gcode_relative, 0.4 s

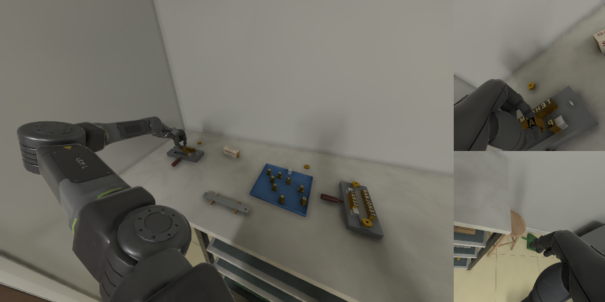R 319 -387 242, 0 0 -100, 100 0 0, 96, tips 15 -12 123, 21 106 124, 4 106 125, -13 107 122, -28 104 102. L 249 782 79, 12 8 -99, -83 -53 -14, 2, tips 16 -35 124, 17 -59 126, 7 -45 63, -10 -42 56, -22 -42 51. Base. Head 56 32. Camera 81 75 503, 44 70 -57, 82 -57 -7

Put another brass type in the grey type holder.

T2 G91 G1 X0.8 Y-1.5 Z-0.2 A0.0 B0.0 C0.0 S0.0
